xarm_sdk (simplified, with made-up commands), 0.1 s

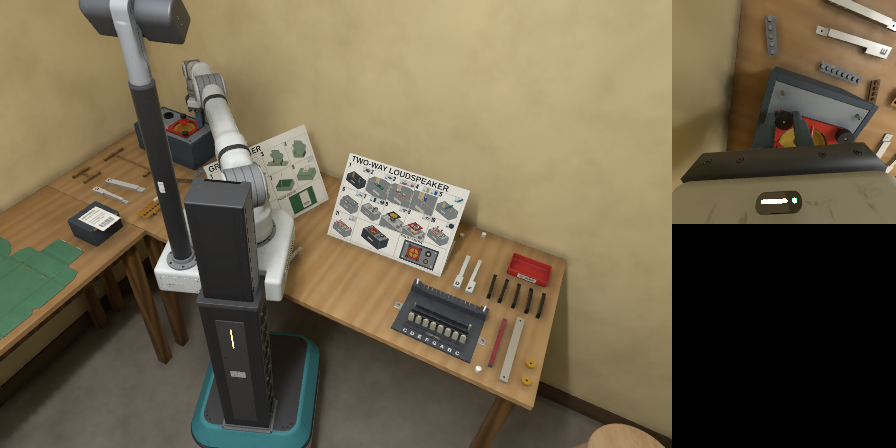R 727 340 942, -1 0 -100, -100 2 1, 24. Base. Camera -963 -294 2012, 73 3 -68, 8 -100 5
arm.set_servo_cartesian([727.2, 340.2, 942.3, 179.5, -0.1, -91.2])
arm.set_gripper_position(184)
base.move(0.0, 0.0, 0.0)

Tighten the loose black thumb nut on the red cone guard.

arm.set_servo_cartesian([727.9, 340.4, 942.1, 179.7, 0.0, -91.2])
arm.set_gripper_position(143)
base.move(-0.1, 0.0, 0.0)
